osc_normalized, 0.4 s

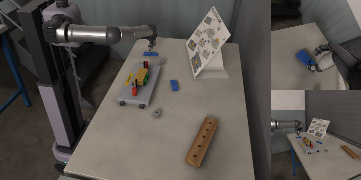R 464 249 923, 0 0 -100, -8 100 0, 42, tips 13 12 104, 20 66 106, 5 67 106, -8 34 55. Base. Camera 749 -1164 1700, -21 76 -61, 97 24 -4

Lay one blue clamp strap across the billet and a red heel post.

[0.003, -0.007, -0.004, 0.000, 0.005, 0.002, -0.04, 0.000, 0.000, 0.000, 0.000, 0.000, 0.000, 0.000, 0.000, 0.000, 0.000, 0.000, 0.000, 0.000, 0.000, 0.000]
